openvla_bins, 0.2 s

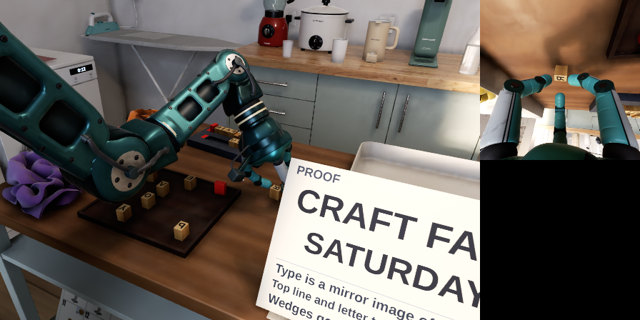R 79 41 706, 32 67 67, -42 -54 73, 32, tips 0 -24 152, 21 12 152, -21 12 152. Base. Camera 406, 2 -88 -47

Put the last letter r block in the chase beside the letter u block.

128 132 130 128 128 128 54 128 128 128 128 128 128 128 128 128 128 128 128
